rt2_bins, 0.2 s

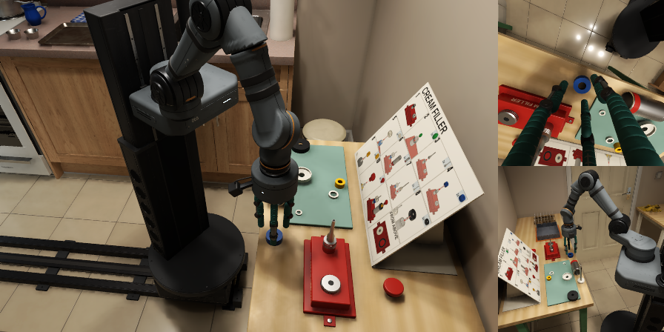R 516 -110 909, 0 0 -100, -99 -14 -1, 56. Base. Camera 863 -567 1615, -51 55 -66, 75 66 -2

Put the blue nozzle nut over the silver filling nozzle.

0 128 130 122 128 128 128 144 128 128 128
